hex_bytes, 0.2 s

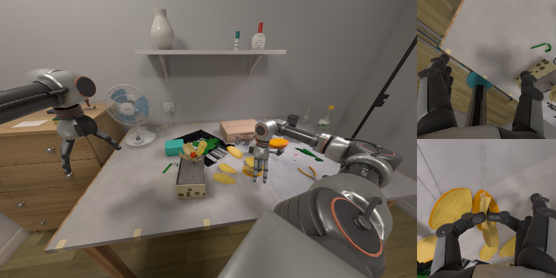R 260 532 544, -1 99 -10, -15 -10 -98, 0, tips 0 -10 129, 23 83 142, 0 8 130, -23 83 143. L -402 307 383, 0 100 0, 71 0 71, 126, tips 0 76 145, 23 -74 147, 0 -74 147, -23 -74 147. Base. Camera 561, 0 53 85, 100 0 0

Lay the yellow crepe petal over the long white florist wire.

8007F3882800800800FFF80080080080080D7F98008008008008107FF800800800800800800000800800800800800800800800800800800800800800800
